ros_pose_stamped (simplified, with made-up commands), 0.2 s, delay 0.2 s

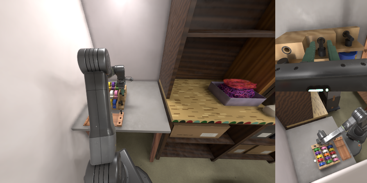R 540 -319 95, -1 0 -100, -81 58 0, 28. Base. Camera -96 -50 619, 66 -45 -60, -56 -83 0
pose: {position: {x: 0.5401, y: -0.3195, z: 0.0953}, orientation: {x: 0.456, y: -0.890, z: 0.001, w: 0.004}}
gripper: {position: 0.0280}
base: {forward: 0.0000, left: 0.0000, turn_left: 0.000}

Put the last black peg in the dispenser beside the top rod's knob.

pose: {position: {x: 0.5291, y: -0.3123, z: 0.1501}, orientation: {x: 0.456, y: -0.890, z: 0.001, w: 0.005}}
base: {forward: -0.0001, left: -0.0001, turn_left: 0.000}
